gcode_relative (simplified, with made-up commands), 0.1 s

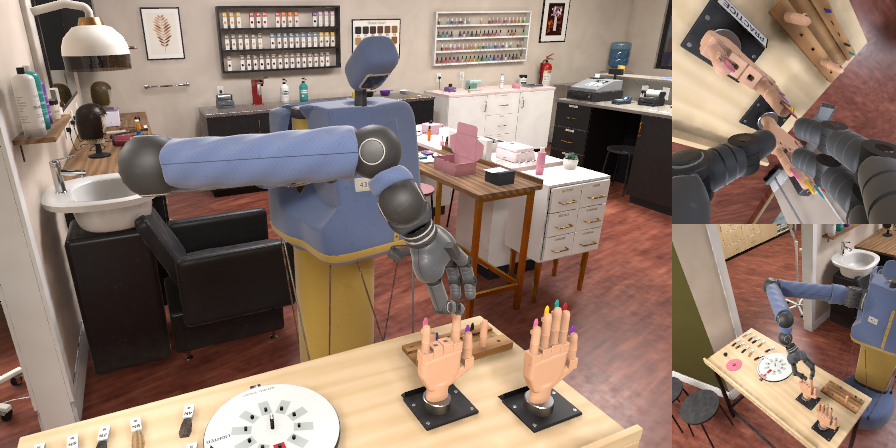R 737 -214 276, 3 53 -85, -50 74 45, 14, tips 0 -19 176, 15 18 178, -15 18 178. Base. Camera 1356 -832 767, -81 45 -36, 50 87 -2

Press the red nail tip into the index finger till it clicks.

G91 G1 X0.5 Y0.4 Z-0.2 A0.0 B0.0 C0.0 S13.8
